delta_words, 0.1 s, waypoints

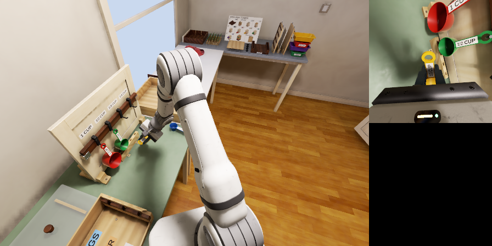R -224 700 543, -59 81 0, -73 -53 44, 19. Base. Camera 838, 0 72 69, 100 0 0

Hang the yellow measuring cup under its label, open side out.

R left 10 up 30 away 30 tipnear 19 cw 31 tipleft 6 close 6 B500500500
